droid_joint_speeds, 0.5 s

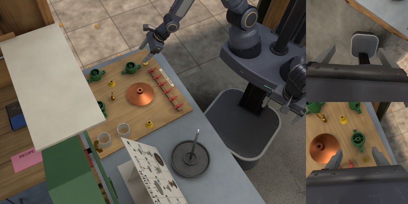R joints 20 23 -27 120 3 -11 -9, 404 -513 133, 47 -37 -80, -63 -78 0, 76. L joints -20 15 -3 102 -20 70 24, 414 161 301, 0 0 -100, 0 -100 0, 110. Torso joints 585. Base. Camera 1156 147 1306, -41 -33 -85, -62 78 0

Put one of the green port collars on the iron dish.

[-0.02, 0.36, -0.02, -0.15, 0.21, -0.25, 0.14, 0.31, 0.00, 0.00, 0.00, 0.00, 0.00, 0.00, 0.00, 0.00, 0.000, 0.000, 0.000, 0.000]
